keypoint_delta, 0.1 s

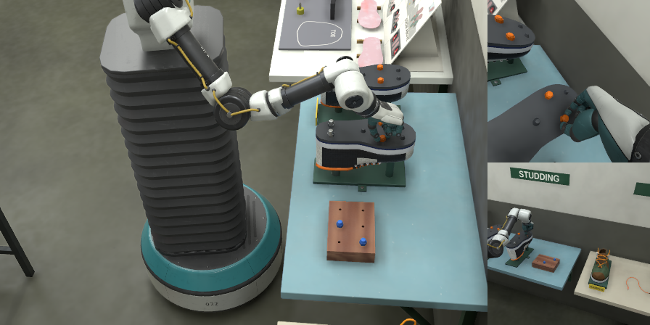R 273 1158 1240, 0 100 0, 95 0 30, 6, tips 15 31 124, 16 61 126, 6 44 74, -10 40 66, -22 39 60. Base. Camera 1338, -6 70 71, 100 8 0

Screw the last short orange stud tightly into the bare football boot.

R500501500505499503495499496t502517494i503483493m500500497r500500497l501500497 B500500500
